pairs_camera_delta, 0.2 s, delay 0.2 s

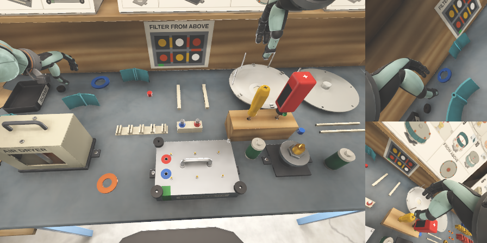R 159 -148 349, 0 59 81, 14 -80 59, 41, tips 12 13 104, 20 66 105, 6 66 105. L -364 -151 581, 5 38 93, -20 91 -36, 42, tips 12 -12 105, 20 -67 105, 5 -67 105. Base. Head -3 46. Camera 1347, 1 -59 -81

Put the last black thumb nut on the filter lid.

R: position x=+0 y=+0 z=+0 grip=+1 thumb thumb_x=-1 thumb_y=+0 thumb_z=+0 index index_x=+0 index_y=+0 index_z=+0 | L: position x=-70 y=+6 z=+55 rotation rx=-4.1 ry=-6.3 rz=-7.4 grip=+1 thumb thumb_x=+0 thumb_y=+0 thumb_z=+0 index index_x=+0 index_y=+1 index_z=+0 middle middle_x=-1 middle_y=+0 middle_z=+0 | base forward=+0 left=+0 turn_left=+0.0
